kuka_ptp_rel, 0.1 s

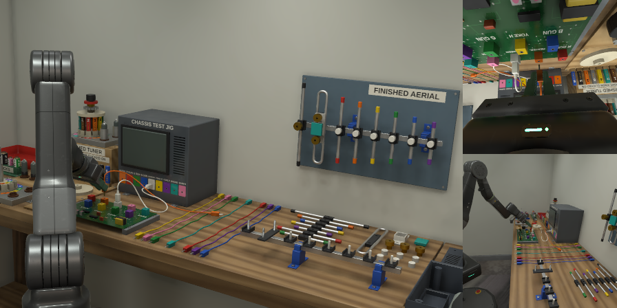R joints -90 36 99 -80 32 112, 185 595 81, 52 53 -67, -72 70 0, 12. Torso joints 320. Base. Camera 99 -1245 644, 26 94 -24, 97 -25 4

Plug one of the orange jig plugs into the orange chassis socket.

PTP_REL {A1 0.08, A2 -0.01, A3 0.12, A4 -0.22, A5 -0.08, A6 0.19}
GRIP(0.0)
